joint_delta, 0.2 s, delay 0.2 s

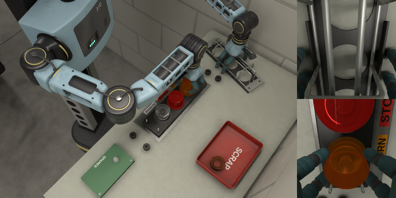R joints 82 9 -86 80 -98 92 90, 471 28 57, 0 0 -100, -95 32 0, 43, tips 19 -29 130, 19 29 131, -19 32 131, -19 -32 131. L joints 84 31 -94 60 89 -82 86, 597 233 14, 0 0 -100, -55 -84 0, 107, tips 19 62 131, 19 -62 131, -19 -62 131, -19 62 131. Torso joints 679. Base. Camera 596 -530 927, -24 44 -87, 91 40 -5

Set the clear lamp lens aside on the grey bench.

R534517528526530540509515t500493500i500508500m500506500r500495500 L500500500501500500501501t500500500i500500500m500500500r500499500 B500500500
